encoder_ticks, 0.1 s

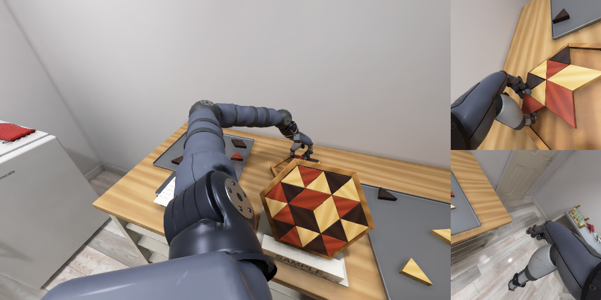R joints 97 38 -56 89 -114 102 -139, 598 -216 341, 0 0 -100, 100 0 0, 96, tips 15 -12 123, 21 106 124, 4 106 125, -13 107 122, -28 104 102. L joints 39 91 -52 81 105 -38 -20, 498 603 41, 6 0 -100, -100 5 -6, 37, tips 15 -19 125, 24 -71 125, 6 -71 125, -10 -41 63, -21 -39 57. Torso joints 640. Base. Head 80 37. Camera 66 86 525, 14 78 -61, 98 -18 0
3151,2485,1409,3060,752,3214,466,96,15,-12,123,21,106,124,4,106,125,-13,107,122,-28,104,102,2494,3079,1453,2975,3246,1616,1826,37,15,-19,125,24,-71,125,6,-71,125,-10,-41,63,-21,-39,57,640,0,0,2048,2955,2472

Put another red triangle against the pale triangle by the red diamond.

3151,2485,1408,3060,752,3214,465,96,15,-12,123,21,106,124,4,106,125,-13,107,122,-28,104,102,2464,3124,1400,3011,3391,1763,1717,22,16,-22,124,24,-70,125,7,-69,125,-10,-41,63,-21,-39,58,640,0,0,2048,2954,2471
